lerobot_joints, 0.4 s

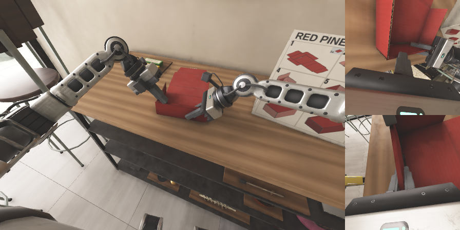R joints 80 31 -95 90 -68 43 -42, 469 22 886, 1 70 -71, 100 -4 -3, 10. L joints 51 38 -40 93 -89 88 39, 474 120 938, 0 -64 -77, -4 -77 64, 0. Torso joints 381. Base. Head 11 47. Camera 115 16 1254, 67 14 -73, 20 -98 0
{"right_j1.pos": 80.3, "right_j2.pos": 30.9, "right_j3.pos": -95.4, "right_j4.pos": 89.8, "right_j5.pos": -68.1, "right_j6.pos": 43.4, "right_j7.pos": -42.1, "right_grip.pos": 9, "left_j1.pos": 51.3, "left_j2.pos": 38.2, "left_j3.pos": -39.5, "left_j4.pos": 93.5, "left_j5.pos": -88.9, "left_j6.pos": 87.5, "left_j7.pos": 39.0, "left_grip.pos": 0, "t1.pos": 380.6, "forward.pos": 0.0, "left.pos": 0.0, "turn_left.pos": 0.0, "pan.pos": 11.5, "tilt.pos": 46.9}

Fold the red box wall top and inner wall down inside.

{"right_j1.pos": 79.4, "right_j2.pos": 30.5, "right_j3.pos": -94.5, "right_j4.pos": 88.6, "right_j5.pos": -66.4, "right_j6.pos": 44.4, "right_j7.pos": -43.7, "right_grip.pos": 7, "left_j1.pos": 50.2, "left_j2.pos": 37.5, "left_j3.pos": -41.2, "left_j4.pos": 92.1, "left_j5.pos": -90.8, "left_j6.pos": 87.1, "left_j7.pos": 38.3, "left_grip.pos": 0, "t1.pos": 378.6, "forward.pos": 0.0, "left.pos": -0.1, "turn_left.pos": 0.0, "pan.pos": 11.5, "tilt.pos": 46.9}
